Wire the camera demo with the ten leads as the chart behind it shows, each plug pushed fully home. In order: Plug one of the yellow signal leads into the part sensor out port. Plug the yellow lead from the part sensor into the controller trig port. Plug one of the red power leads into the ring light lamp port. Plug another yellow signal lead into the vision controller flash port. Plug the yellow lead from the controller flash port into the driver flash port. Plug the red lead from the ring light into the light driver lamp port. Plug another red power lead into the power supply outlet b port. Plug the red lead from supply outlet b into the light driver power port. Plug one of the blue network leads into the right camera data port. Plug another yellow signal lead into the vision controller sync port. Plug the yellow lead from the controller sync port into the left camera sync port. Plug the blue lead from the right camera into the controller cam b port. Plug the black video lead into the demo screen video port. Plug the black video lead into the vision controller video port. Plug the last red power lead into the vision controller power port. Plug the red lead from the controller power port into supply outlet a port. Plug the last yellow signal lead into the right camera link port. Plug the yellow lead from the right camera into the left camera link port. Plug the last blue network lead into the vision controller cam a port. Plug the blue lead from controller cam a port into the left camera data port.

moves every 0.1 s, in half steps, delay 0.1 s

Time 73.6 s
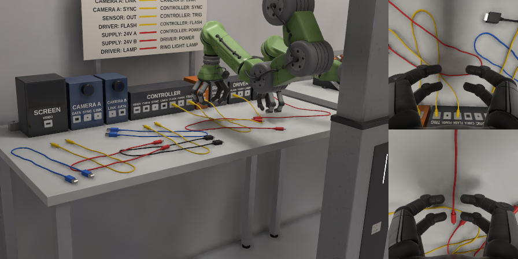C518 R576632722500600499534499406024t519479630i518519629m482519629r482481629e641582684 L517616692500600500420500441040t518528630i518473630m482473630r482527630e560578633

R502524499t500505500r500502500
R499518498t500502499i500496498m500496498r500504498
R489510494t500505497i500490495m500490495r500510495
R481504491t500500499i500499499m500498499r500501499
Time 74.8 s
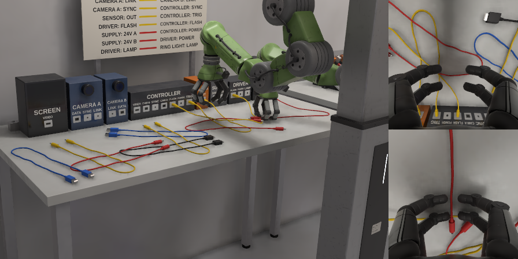C518 R572638721500600500533500406016t519484630i518516631m482516631r482486630e640584685 L517616692500600500420500441040t518528630i518473630m482473630r482527630e560578633

Rt500503500i500497500m500497500r500500502
Rt500505500i500495500m500495500r500504501
Ri500495500m500495500
Rt500504500i500495500m500495500r500505500
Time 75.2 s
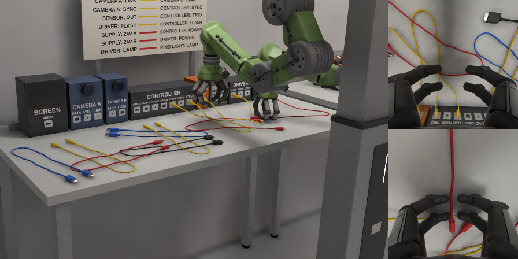C518 R572638721500600500533500406011t519487630i518514631m482514631r482486630e640584685 L517616692500600500420500441040t518528630i518473630m482473630r482527630e560578633

Rt500503500i500495500m500495500r500505500
Rt500503500i500495500m500495500r500505500
Rt500504500i500495500m500495500r500505500
Ri500495500m500494500r500505500
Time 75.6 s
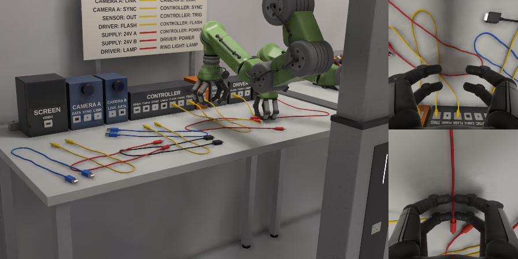C518 R572638721500600500533500406001t519491631i518508631m482509631r482491631e640584685 L517616692500600500420500441040t518528630i518473630m482473630r482527630e560578633

Rt500505499i500494499m500494499r500501499
Rt500505499i500493499m500499499
Rt500503498i500495497m500495497r500505497
Rt500506495i500489493m500489493r500512494
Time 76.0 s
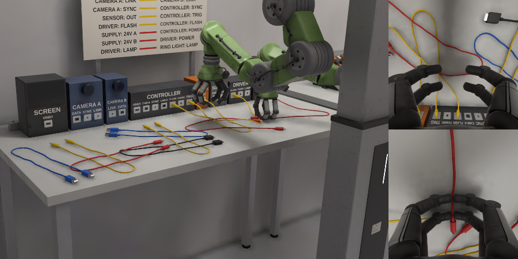C518 R572638721500600500533500406000t519492632i518507632m482507632r482490632e639584685 L517616692500600500420500441040t518528630i518473630m482473630r482527630e560578633

Rt500510492i500484488m500484489r500517490
Rt500511492i500483488m500483488r500518489
hold
hold
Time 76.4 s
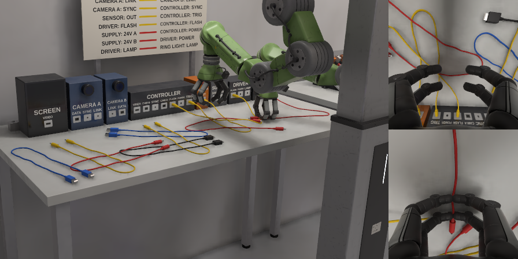C518 R572638721500600500533500406000t519493631i518506631m482506631r482492631e639584685 L517616692500600500420500441040t518528630i518473630m482473630r482527630e560578633

hold
R502502499
hold
hold
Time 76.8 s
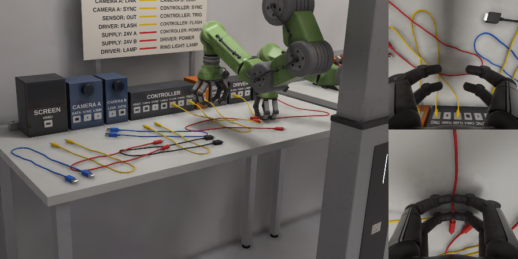C518 R572638721500600500533500406000t519493631i518506631m482506631r482492631e639584685 L517616692500600500420500441040t518528630i518473630m482473630r482527630e560578633

hold
hold
hold
hold
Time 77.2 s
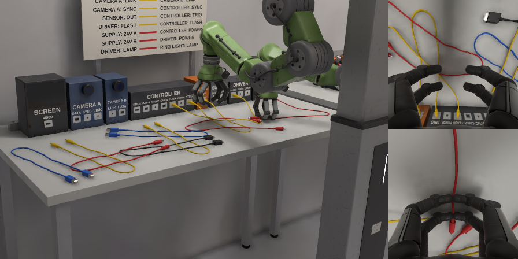C518 R572638721500600500533500406000t519493631i518506631m482506631r482492631e639584685 L517616692500600500420500441040t518528630i518473630m482473630r482527630e560578633

R502500499
R502496499
R502488499
R502474499t499508495i500487492m500488492r500512493
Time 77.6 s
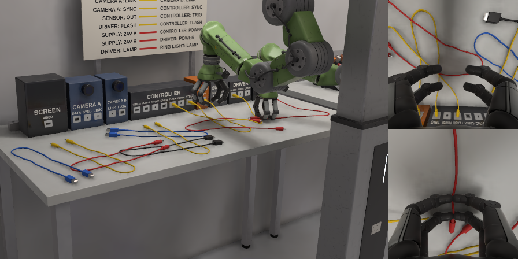C518 R572638721500600500533500406000t519493631i518506631m482506631r482492631e639584685 L517616692500600500420500441040t518528630i518473630m482473630r482527630e560578633

R501464497t499505497i500491495m500491495r500508496
R501464497
R500470500
R500484500r500509495
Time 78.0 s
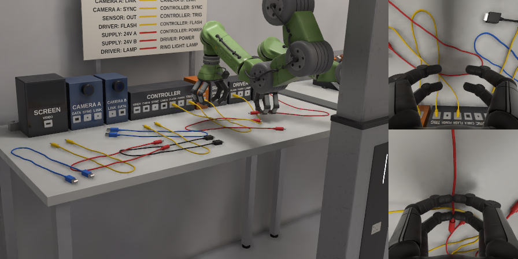C518 R572631721500600500534500406000t518493631i518506632m482506631r482492631e639581685 L517616692500600500420500441040t518528630i518473630m482473630r482527630e560578633

hold
hold
hold
hold
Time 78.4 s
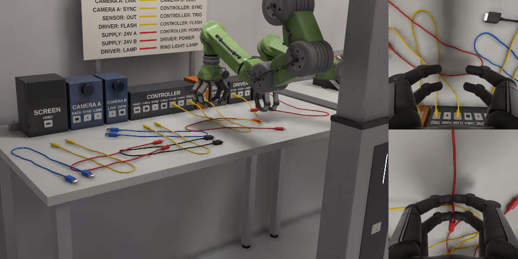C518 R572629721500600500533500406000t518492631i518506632m482506631r482492631e639580685 L517616692500600500420500441040t518528630i518473630m482473630r482527630e560578633

hold
hold
R502498499
hold
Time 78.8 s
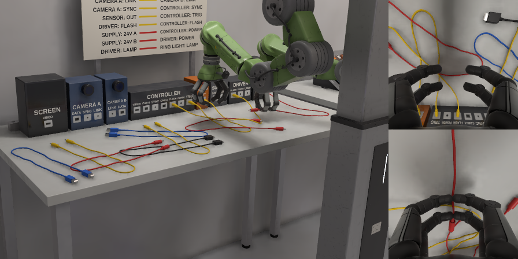C518 R572629721500600500533500406000t518492631i518506632m482506631r482492631e639580685 L517616692500600500420500441040t518528630i518473630m482473630r482527630e560578633

hold
hold
hold
hold
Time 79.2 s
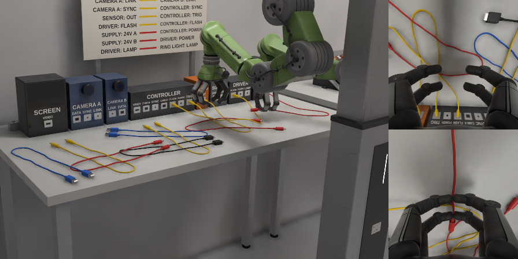C518 R572629721500600500533500406000t518492631i518506632m482506631r482492631e639580685 L517616692500600500420500441040t518528630i518473630m482473630r482527630e560578633

hold
hold
hold
hold
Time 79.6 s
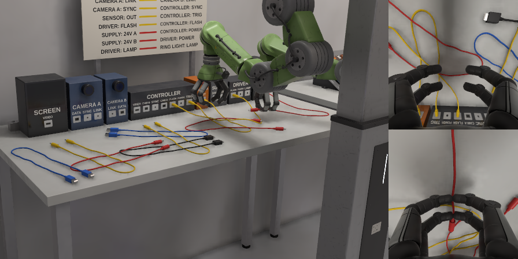C518 R572629721500600500533500406000t518492631i518506632m482506631r482492631e639580685 L517616692500600500420500441040t518528630i518473630m482473630r482527630e560578633

hold
hold
hold
hold
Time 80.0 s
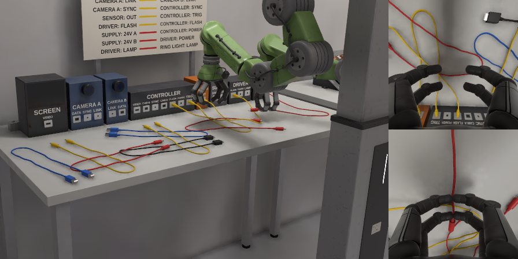C518 R572629721500600500533500406000t518492631i518506632m482506631r482492631e639580685 L517616692500600500420500441040t518528630i518473630m482473630r482527630e560578633

hold
hold
hold
hold
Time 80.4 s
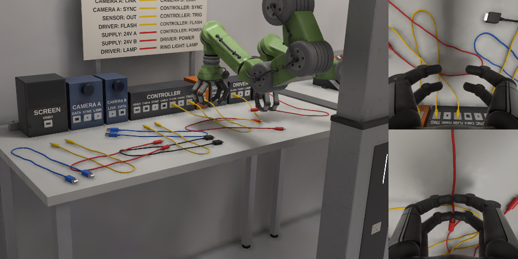C518 R572629721500600500533500406000t518492631i518506632m482506631r482492631e639580685 L517616692500600500420500441040t518528630i518473630m482473630r482527630e560578633

hold
R508500512500514500500
R515500528500530500500
R524500546502546499500
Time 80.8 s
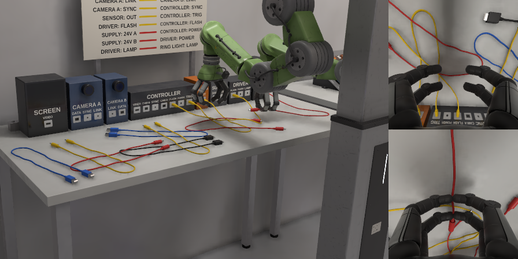C518 R572629722500600500530500404000t518492631i518506632m482506631r482492631e639580686 L517616692500600500420500441040t518528630i518473630m482473630r482527630e560578633

R529502559502556499500
R532502565501562502500t500506496i500490494m500490494r500509495
R530502565501562502500t500507495i500488492m500489493r500511494
R530500565502562499500t500508494i500487491m500487492r500512493
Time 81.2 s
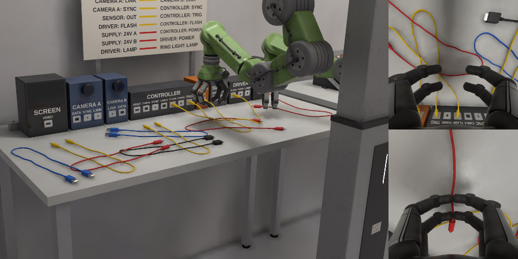C518 R578630734500600499490499401000t518492631i518506632m482506632r482492631e638579688 L517616692500600500420500441040t518528630i518473630m482473630r482527630e560578633

R527502564502562499500t500509494i500485490m500486491r500514492
R525502563502562499500t500510493i500484489m500484490r500515491
R523504560502558499500t500511492i500483487m500483488r500516489
R518514544502542499500i500483488r500516490
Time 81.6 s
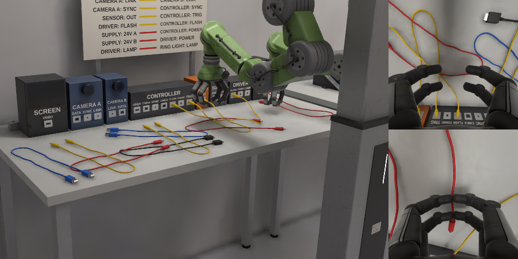C518 R584631749500600499445500416000t518493631i518506632m482506631r482493631e636577693 L517616692500600500420500441040t518528630i518473630m482473630r482527630e560578633

R512524525502524499500
R504528509503510501500
R503526501t500509494i500485490m500486491r500514492
R501518497500500500500t500508494i500486491m500487491r500513492
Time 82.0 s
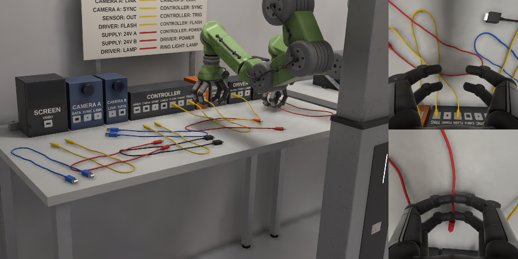C518 R586635756500600500428500430000t518493631i518506632m482506631r482493630e635578696 L517616692500600500420500441040t518528630i518473630m482473630r482527630e560578633

R501510497t500505497i500491495m500491495r500508496
hold
Rt500506496i500490494m500491494r500509495
Rt500507495i500488493m500489493r500511494
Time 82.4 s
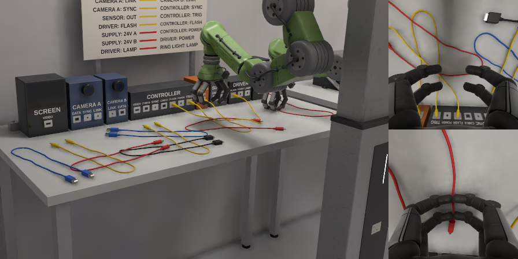C518 R586638756500600500428500430000t518492631i518506632m482506632r482492631e635579696 L517616692500600500420500441040t518528630i518473630m482473630r482527630e560578633

Rt500508495i500487492m500488492r500512493
Rt500508494i500486491m500487491r500513492
Rt500505496i500492494m500492494r500508495
Rt500497498i500502497m500502497r500499498
Rt500492499i500509499m500509499r500492500
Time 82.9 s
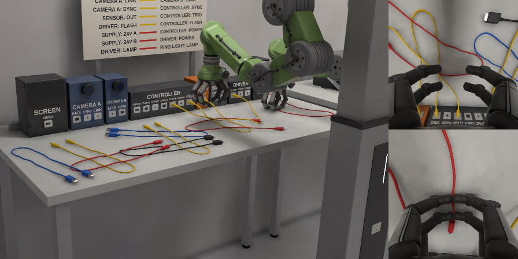C518 R586638756500600500428500430000t518492631i518506632m482506631r482492630e635579696 L517616692500600500420500441040t518528630i518473630m482473630r482527630e560578633

Rt500492501i500510500m500510500r500491501
Rt500494501m500509501r500491502
Ri500505501m500507501
hold
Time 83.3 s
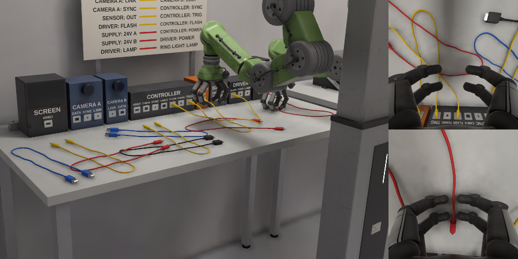C518 R586638756500600500428500430014t518485630i518515630m482515630r482485630e635579696 L517616692500600500420500441040t518528630i518473630m482473630r482527630e560578633

Ri500502500
Rt500501500
hold
Ri500499500r500500499
R500500500t500504498i500494497m500494497r500506497
R495500504t500507497i500489495m500489495r500511495
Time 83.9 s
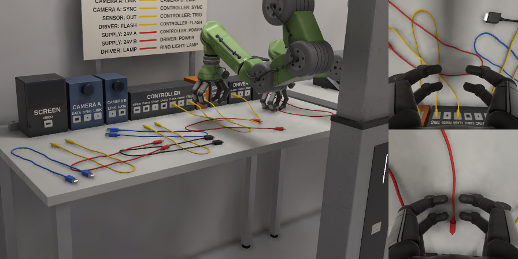C518 R586638755500600500428500430017t518484630i518517630m482519630r482483630e635579696 L517616692500600500420500441040t518528630i518473630m482473630r482527630e560578633

R493498508t500508496i500488494m500487494r500513494
R493496508t500496502i500504503m500502503r500496503
R494498505m500507505
R497498503m500508504r500491504
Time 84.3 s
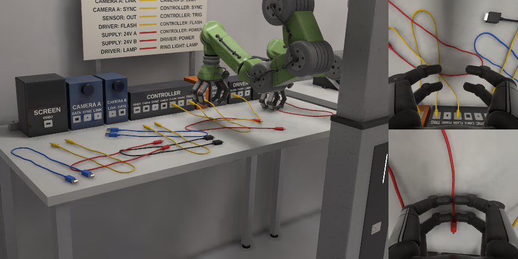C518 R584638757500600500428500430007t518488629i518510628m482511628r482489628e633579698 L517616692500600500420500441040t518528630i518473630m482473630r482527630e560578633

R500498500m500503501r500496501
Rr500499500
hold
hold
R499500498500502500500
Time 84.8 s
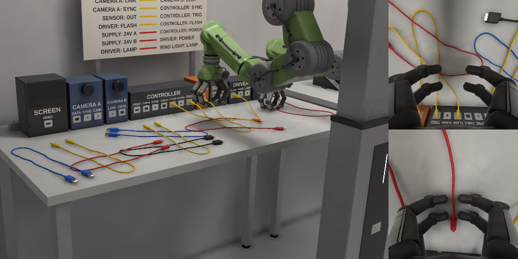C518 R584638758500600500428500430016t518484631i518516631m482516631r482483630e633579698 L517616692500600500420500441040t518528630i518473630m482473630r482527630e560578633

R496500500500506500500
R494500501500506500500
R495500503501506502500
hold
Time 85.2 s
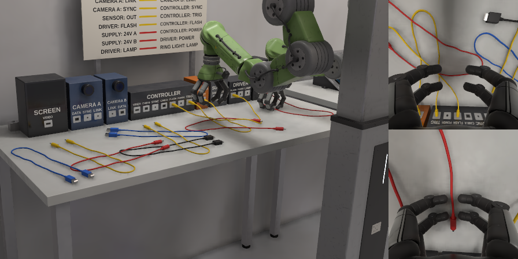C518 R583638758500600500426500433016t518484631i518516631m482516630r482484630e632579699 L517616692500600500420500441040t518528630i518473630m482473630r482527630e560578633

hold
hold
Rt500505500i500495500m500495500r500505500
hold
Rt500505500i500495500m500495500r500505500
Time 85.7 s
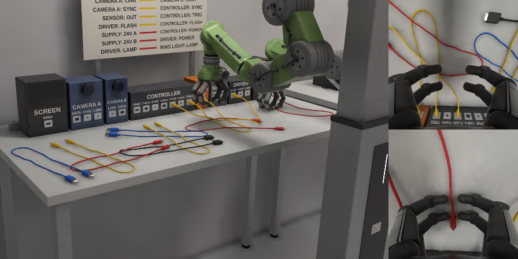C518 R583638758500600500425500434014t518485631i518515631m482515631r482485630e632579699 L517616692500600500420500441040t518528630i518473630m482473630r482527630e560578633

Rt500503500i500495500m500495500r500505500
R501500497t500503500i500495500m500495500r500505500
Rt500503500i500495500m500499500r500502500
Rt500504500i500495500m500501500r500499500
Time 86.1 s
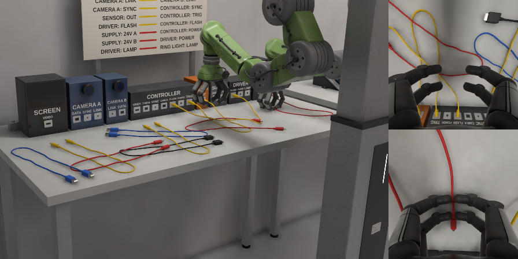C518 R583638758500600500425500434002t518490631i518508631m482510631r482490631e632579699 L517616692500600500420500441040t518528630i518473630m482473630r482527630e560578633

Rt500504500i500494500
Rt500505499
Rt500503498i500495497m500495498r500505498
R502504499t500507494i500489492m500489494r500511494
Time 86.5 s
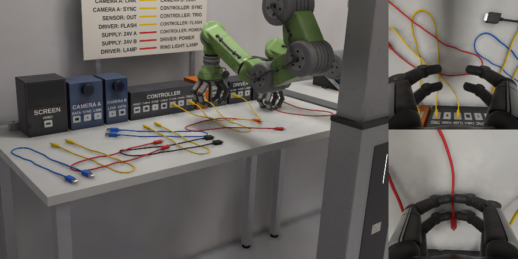C518 R583638758500600500425500434000t518492632i518507632m482511631r482489631e632579699 L517616692500600500420500441040t518528630i518473630m482473630r482527630e560578633

Rt500510492i500484488m500484490r500516490
Rt500511492i500483488r500516490
Rt500510493i500484489r500515491
Ri500484490
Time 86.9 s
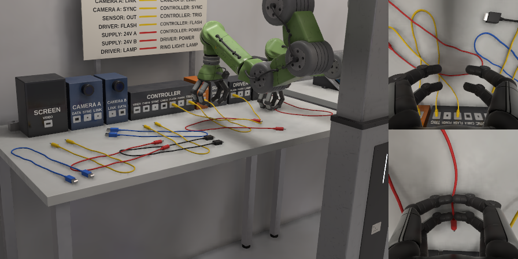C518 R583638758500600500425500434000t518493630i518506630m482508629r482492629e632579699 L517616692500600500420500441040t518528630i518473630m482473630r482527630e560578633

hold
hold
hold
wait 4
R502498499
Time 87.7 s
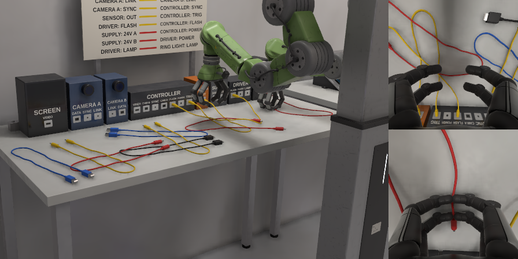C518 R583638758500600500425500434000t518493630i518506630m482508629r482492629e632579699 L517616692500600500420500441040t518528630i518473630m482473630r482527630e560578633

R502492499
R502478499t500508494i500487491m500488493r500512493
R502462499t500505497i500491495m500492497r500508497
R499454498t500503498i500494497m500495498r500505498
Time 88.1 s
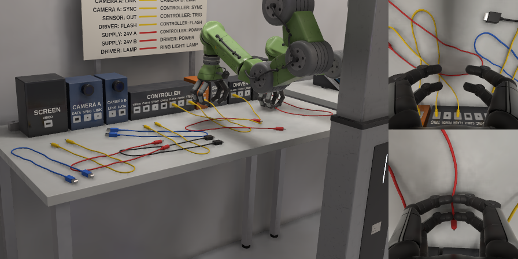C518 R583635758500600500425500434000t518493630i518506631m482508630r482492630e632578699 L517616692500600500420500441040t518528630i518473630m482473630r482527630e560578633

R501460497
R502472499
R502488499499500498500
hold
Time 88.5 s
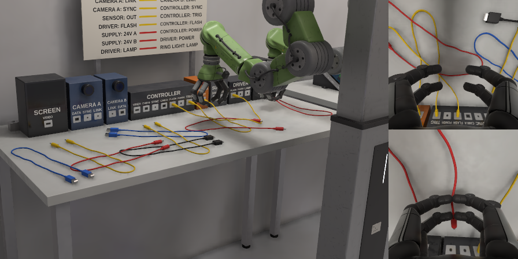C518 R583628758500600500425500434000t518492631i518506631m482508630r482491630e632574699 L517616692500600500420500441040t518528630i518473630m482473630r482527630e560578633

hold
hold
R493496508500504500500
R481492520500508500500
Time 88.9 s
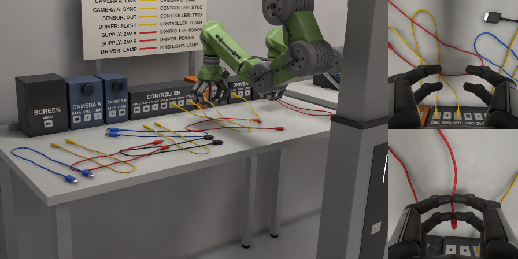C518 R583628758500600500425500434000t518492631i518506631m482508630r482491630e632574699 L517616692500600500420500441040t518528630i518473630m482473630r482527630e560578633

R468490535500512500500
R459490545501514502500
R461498544503512501500
R468506537503510501500
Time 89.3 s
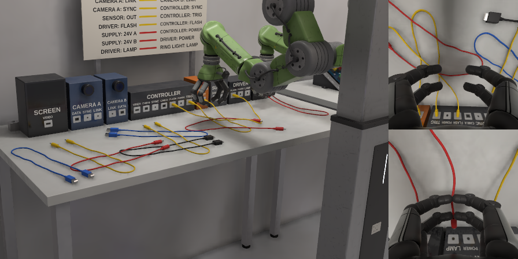C518 R575626767500600499419500441000t518492631i518506631m482508630r482491630e625571707 L517616692500600500420500441040t518528630i518473630m482473630r482527630e560578633

R479508527e480506524 Le498498501
R487508519
R492506512
R496504506
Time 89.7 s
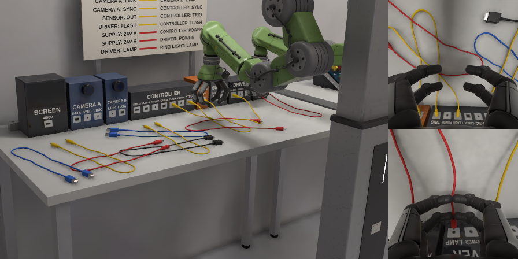C518 R571628772500600500417500444000t518492631i518506631m482508630r482491630e620571713 L517616692500600500420500441040t518528630i518473630m482473630r482527630e560577633

hold
hold
hold
R502498499501500502500
R501496502
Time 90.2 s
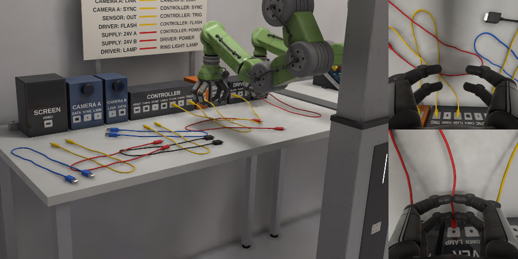C518 R570629773500600500417500444000t518492631i518506631m482508630r482491630e620571714 L517616692500600500420500441040t518528630i518473630m482473630r482527630e560577633

R500496504
R498498505
R496498506503500501500
R496498506
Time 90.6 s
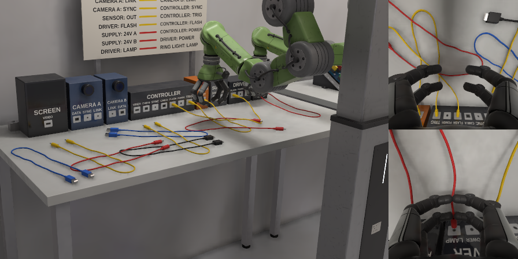C518 R570629774499600500417500444000t518492631i518506631m482508630r482491630e619571714 L517616692500600500420500441040t518528630i518473630m482473630r482527630e560577633

R494500507
R493502510
R492500512
R491496513
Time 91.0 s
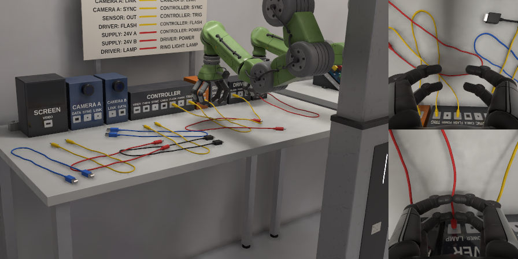C518 R569629775499600501417500444000t518492631i518506631m482508630r482491630e619571715 L517616692500600500420500441040t518528630i518473630m482473630r482527630e560577633

R491494513
R490490516t500505497i500493496m500494497r500506497
R491492515i500492495m500493496r500507496
R493494510t500506497r500508496
